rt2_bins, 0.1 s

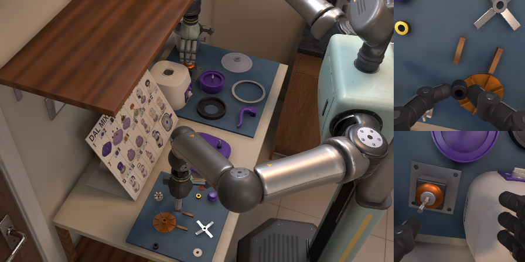R 593 -467 172, -1 -1 -100, 0 100 -1, 81, tips 0 -50 145, 23 49 146, 0 49 146, -23 49 146. L 527 209 82, 0 0 -100, 0 100 0, 14, tips 0 16 144, 23 -87 141, 0 -15 146, -23 -86 141. Base. Camera 427 989 1291, 5 -67 -74, -99 -13 5

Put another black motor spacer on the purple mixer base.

0 128 128 128 128 128 128 89 128 128 128 128 128 128 128 128 128 128 128 128 128 105 131 128 129 138 255 128 127 128 128 129 129 128 129 128 128 130 128 128 128 128
